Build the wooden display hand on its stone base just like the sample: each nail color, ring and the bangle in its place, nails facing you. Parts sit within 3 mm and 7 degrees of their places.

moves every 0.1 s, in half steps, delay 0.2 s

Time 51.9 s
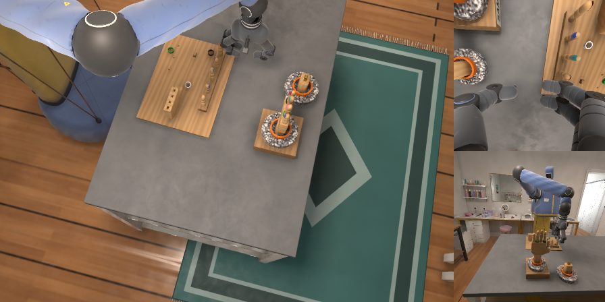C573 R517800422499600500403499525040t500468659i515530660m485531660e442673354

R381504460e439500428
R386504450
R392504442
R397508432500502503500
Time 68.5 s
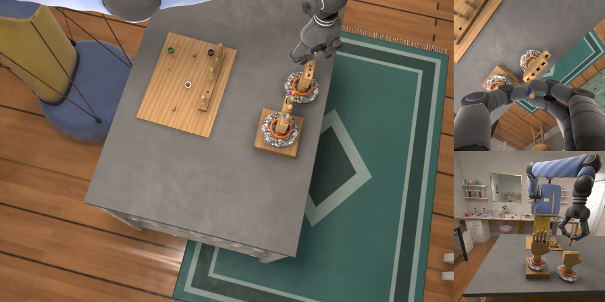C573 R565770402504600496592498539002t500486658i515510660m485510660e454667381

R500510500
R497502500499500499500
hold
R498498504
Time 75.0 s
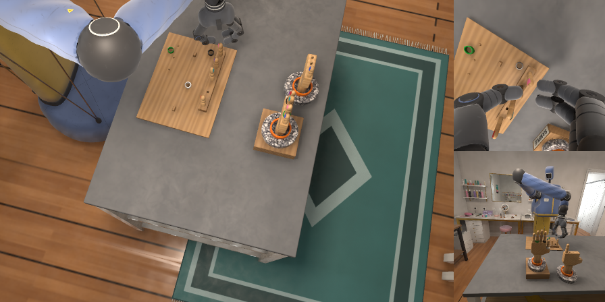C573 R495805438506600495598495521023t500477658i515522660m485522660e443677354

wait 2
R499508501
R499518501500502500500
R498528504500504500500e507518505
R498532504t500504500i500496500m500496500
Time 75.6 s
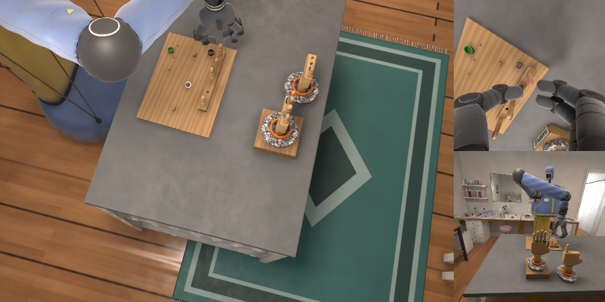C573 R495805438506600495598496521023t500477658i515522660m485522660e443678354

R497528503t500505500i500495500m500495500
R497520500t500505500i500495500m500495500
R499514501i500495500m500495500
R499512501t500503500i500495500m500495500
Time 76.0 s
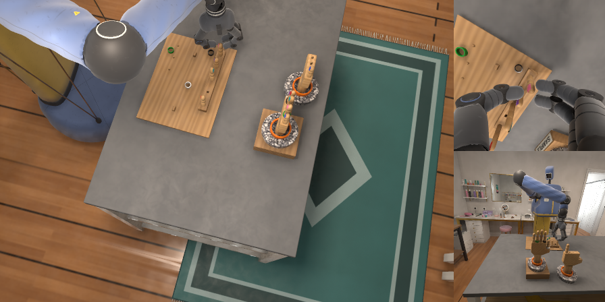C573 R495812438505600495598496520017t500480658i515519660m485519660e444682355

Rt500503500i500495500m500495500
Rt500503500i500495500m500495500
Rt500504500i500495500m500495500
Rt500499500i500500499m500495500
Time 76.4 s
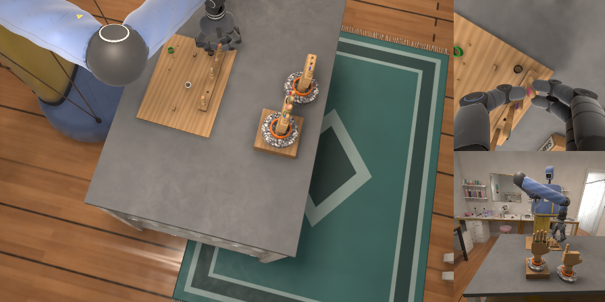C573 R495815438505600495598496520007t500484658i515513660m485513660e445684355

Rt500500499i500499499m500499499
Rt500502498i500497498m500499498
Ri500498499m500500499
Rt500503499i500498499
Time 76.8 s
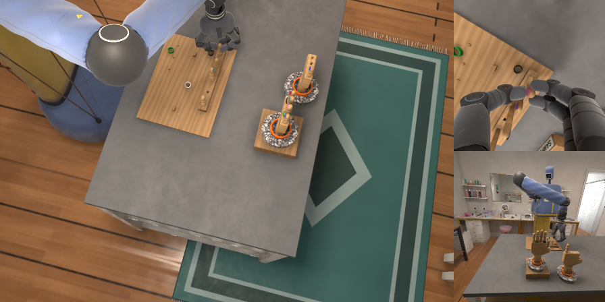C573 R495815438505600495598496520004t500484659i515511660m485509660e445684354

R498496504
R498484504m500499499
R500466503i500497499m500498499
R510444502e494466503
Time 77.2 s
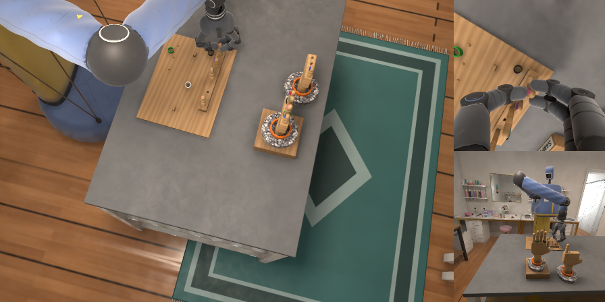C573 R495815438505600495598496520003t500485658i515511660m485510660e445684355

R525426501
R555422498t500503499
R584426494
R598434486499498501500m500498499e513464537
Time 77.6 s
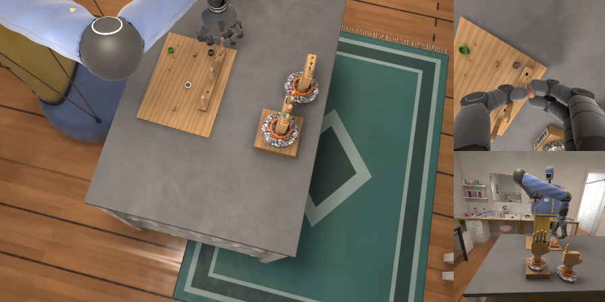C573 R498804438506600495598496520002t500485658i515510660m485510660e443677355

R603438482i500497499e512440551
R600440476499496499500e511444550
R599440469t500503498m500497499e512468543
R598446462i500496498e515486540
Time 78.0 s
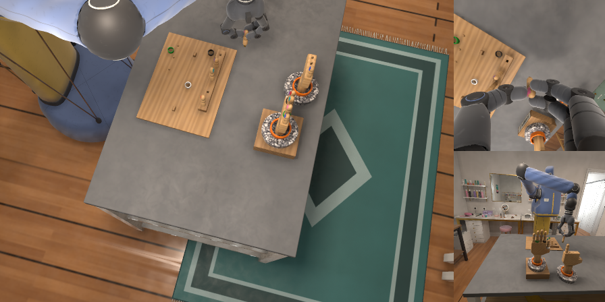C573 R516792435504600495598497520002t500486658i515510660m485510660e445667363

R598452456499498499500e518494543
R598452453e521502546
R596456447499498499500e523506552
R590460444e525510556
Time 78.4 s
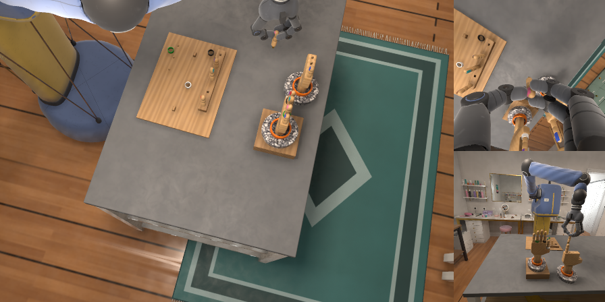C573 R541779426504600495597497523001t500486658i515510660m485509660e448661372

R580466442497496497500e526514558
R566478448e526522555
R550488457
R529500473
